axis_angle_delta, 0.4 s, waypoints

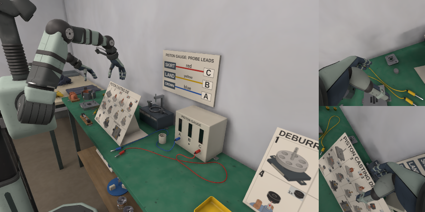R 486 50 340, -28 -1 -96, 93 24 -27, 74, tips 12 -2 105, 18 85 105, 3 85 105, -11 86 102. L 449 431 264, 15 -31 -94, -91 -41 0, 81, tips 13 10 103, 18 -89 104, 3 -89 105, -11 -90 102. Base. Camera 75 -927 570, 56 74 -38, 80 -60 0

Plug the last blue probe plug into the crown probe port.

right position: 5.6 1.0 -3.6; rotation: 0.24 -0.05 0.97 1.0; gripper: 4.5; thumb: 0.0 1.5 0.0; index: 0.0 -1.7 0.0; middle: 0.0 -1.8 0.0; ring: 0.0 -1.7 0.0
left position: 0.1 0.0 -0.1; rotation: -0.15 0.98 -0.14 0.1
base: 0.0 0.0 0.0
